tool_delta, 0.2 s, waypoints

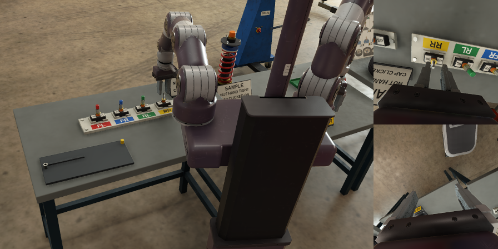R 607 784 1208, 0 100 0, -99 0 -12, 94. L -22 913 1442, 0 100 0, -89 0 -45, 27. Base. Camera 1013, 6 60 80, 100 -9 0

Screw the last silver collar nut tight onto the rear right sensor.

R500500500500500500500 L513533479500500495500 B500500500
